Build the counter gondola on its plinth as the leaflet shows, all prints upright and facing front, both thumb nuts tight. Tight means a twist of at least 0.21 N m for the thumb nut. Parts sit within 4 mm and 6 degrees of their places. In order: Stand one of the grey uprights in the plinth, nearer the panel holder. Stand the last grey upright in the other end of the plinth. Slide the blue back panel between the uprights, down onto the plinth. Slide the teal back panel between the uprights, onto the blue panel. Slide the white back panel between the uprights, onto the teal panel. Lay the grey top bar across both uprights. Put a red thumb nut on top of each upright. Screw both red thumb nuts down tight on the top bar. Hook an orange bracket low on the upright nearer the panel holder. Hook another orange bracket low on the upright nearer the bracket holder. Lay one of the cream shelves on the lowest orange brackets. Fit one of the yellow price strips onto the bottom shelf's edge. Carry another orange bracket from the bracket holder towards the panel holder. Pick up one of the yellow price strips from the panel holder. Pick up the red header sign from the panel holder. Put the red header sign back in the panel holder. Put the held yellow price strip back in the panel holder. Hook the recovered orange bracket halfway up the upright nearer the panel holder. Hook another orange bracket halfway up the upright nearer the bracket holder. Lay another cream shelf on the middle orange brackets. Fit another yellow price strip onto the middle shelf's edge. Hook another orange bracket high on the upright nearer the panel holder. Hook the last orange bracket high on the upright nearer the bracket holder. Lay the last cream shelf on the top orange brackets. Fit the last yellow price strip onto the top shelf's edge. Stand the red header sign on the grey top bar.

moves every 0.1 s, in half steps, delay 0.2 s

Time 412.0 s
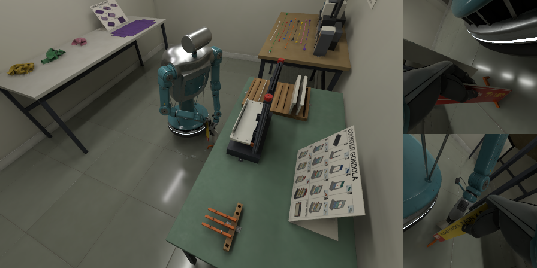C547 R499816562505600498578498563000t516538624i525553625m505552625e413744549 L515858574521596483574496567000t515461624i525447625m507446625e522746627

L506500479
L505500482
L501498496
Ri497492497m500493497 L499498508
L500500511
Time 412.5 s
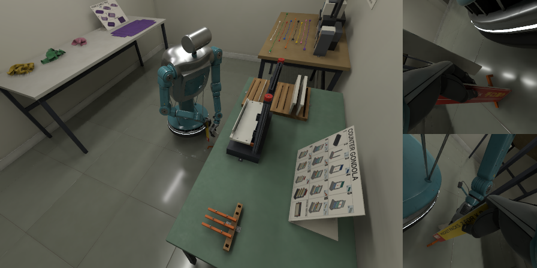C547 R499816562505600498578497563000t516538624i525553625m505552625e413744549 L516858569521596483574496567000t515461624i525447625m507446625e523745622

hold
L499500502
hold
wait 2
R494504500503500497500 L504488500
R483508500505500491500 L503474499
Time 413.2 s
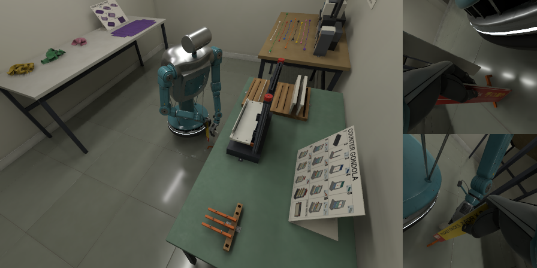C547 R499816562505600498578497563000t515538624i524553626m506552625e413744549 L516858571521596483574496567000t515461624i525447625m507446625e523746624

R470514499510502485500 L497458501
R460520498514502480500 L494442500
R454524497517502477500 L497434503499498502500
R452526497517502477500 L499436508499498504500
R457524494514502480500 L500446523496502509500
